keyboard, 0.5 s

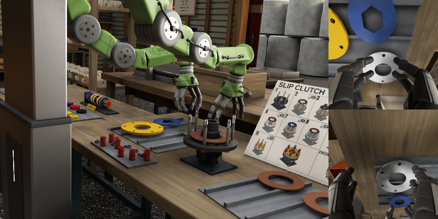R 268 335 1428, -12 98 15, -79 0 -62, 126, tips 19 -74 146, 18 74 147, -18 74 147, -18 -74 146. L 123 332 1519, 12 98 -15, 79 -1 61, 45, tips 18 30 147, 18 -30 147, -18 -30 147, -18 30 147. Base. Camera 1250, 1 22 98, 100 -6 0

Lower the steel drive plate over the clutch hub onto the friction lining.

R> d1 f1 w1 L> d1 f1 w1
